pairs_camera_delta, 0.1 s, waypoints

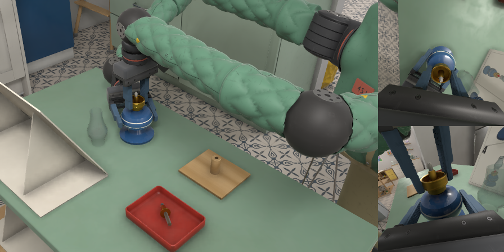R -139 -19 1198, 36 70 -62, -93 18 -33, 88. L -139 -67 1170, -6 80 59, -68 40 -62, 43. Camera 761, 6 -80 -59

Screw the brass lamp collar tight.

R: position x=+1 y=+1 z=-1 rotation rx=-0.3 ry=-0.3 rz=+0.2 grip=-14 | L: position x=-1 y=+0 z=+1 rotation rx=-3.1 ry=+41.6 rz=+30.4 grip=-11
